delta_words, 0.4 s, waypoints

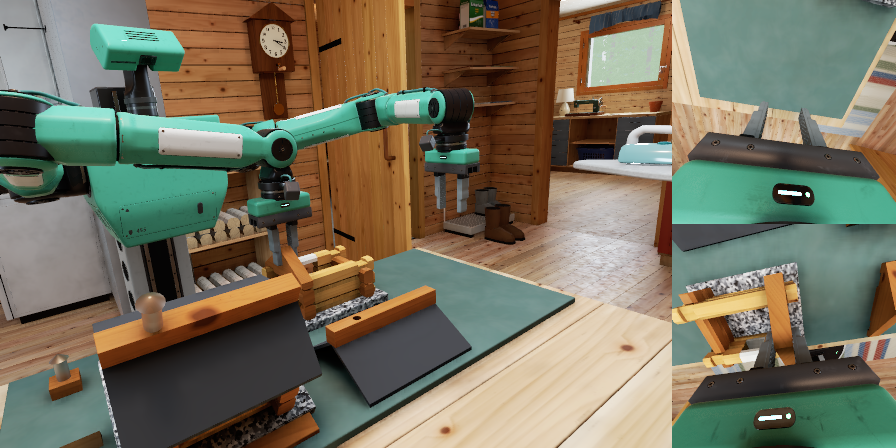R -118 257 748, 0 100 0, -83 0 -56, 23. L 238 208 874, 0 100 0, -57 0 82, 46. Camera 1151, -2 26 97, 100 8 0

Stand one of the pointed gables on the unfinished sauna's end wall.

R down 2 open 22 L right 0 tipaway 0
